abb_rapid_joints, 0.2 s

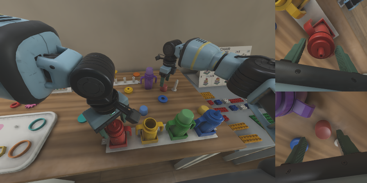R joints 124 26 -96 57 95 -90 -13, 659 -242 933, 1 -1 -100, 70 -72 1, 68. L joints 152 21 -109 122 115 -70 130, 363 52 986, 0 0 -100, -63 78 0, 68. Torso joints 386. Base. Head -7 43. Camera 204 -10 1294, 73 -9 -68, -12 -99 0
T_ROB_R: MoveAbsJ [123.6,26.2,-95.8,57.5,95.0,-89.5,-13.3], vmax, fine, tool0;
T_ROB_R: g_MoveTo 67.8;
T_ROB_L: MoveAbsJ [152.0,21.1,-108.8,121.5,115.2,-70.2,129.8], vmax, fine, tool0;
T_ROB_L: g_MoveTo 67.5;
Set_torso [385.8];
Set_base [0.0,0.0,0.0];
Set_head [-7.0,43.1];

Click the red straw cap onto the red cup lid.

T_ROB_R: MoveAbsJ [123.6,26.2,-95.8,57.5,95.0,-89.6,-13.2], vmax, fine, tool0;
T_ROB_L: MoveAbsJ [154.2,20.5,-111.0,121.6,116.6,-67.9,146.7], vmax, fine, tool0;
T_ROB_L: g_MoveTo 42.5;
Set_base [0.0,-0.2,0.0];
Set_head [-7.0,43.2];
